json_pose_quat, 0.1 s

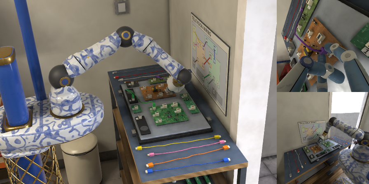R 600 139 78, -3 78 -63, 2 -63 -78, 21, tips 0 28 102, 14 4 151, -13 4 151. Base. Camera 118 -1570 1053, 15 86 -49, 98 -21 -6
{"arm": {"position": [0.600, 0.139, 0.078], "rotation": [0.431, -0.902, -0.018, 0.008], "gripper": 0.021, "thumb": [0.000, 0.028, 0.102], "index": [0.014, 0.004, 0.151], "middle": [-0.013, 0.004, 0.151]}, "base": [0.000, 0.000, 0.000]}

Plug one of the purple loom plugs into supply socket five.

{"arm": {"position": [0.600, 0.139, 0.075], "gripper": 0.006, "index": [0.004, 0.003, 0.147], "middle": [-0.003, 0.003, 0.148]}}
